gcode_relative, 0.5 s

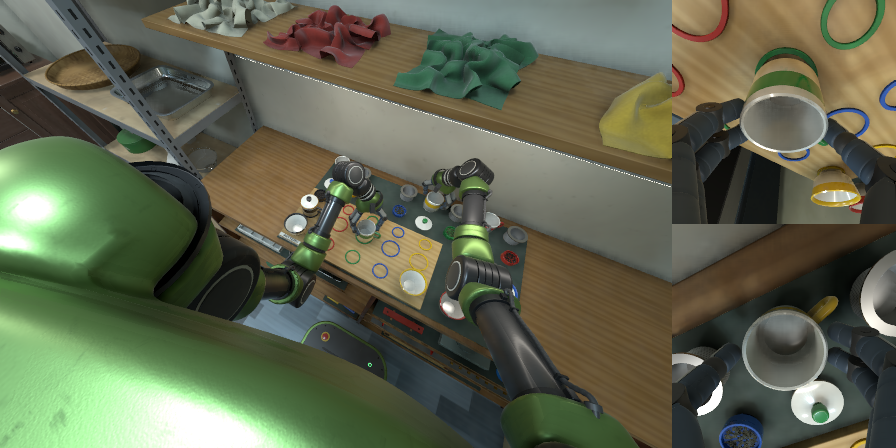R 766 -47 911, 17 -5 -98, -33 -94 0, 72, tips 0 -45 145, 12 44 147, -12 43 147. L 494 130 934, -26 -17 -95, 60 -80 -2, 58, tips 0 38 145, 12 -39 147, -12 -35 147. Base. Camera 95 33 1630, 45 25 -86, 49 -87 0

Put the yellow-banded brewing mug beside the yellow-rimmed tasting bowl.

T1 G91 G1 X0.0 Y0.0 Z0.0 A0.0 B0.0 C0.0 S72.3
T2 G91 G1 X0.1 Y-0.1 Z-8.9 A-0.1 B-0.3 C0.3 S42.6
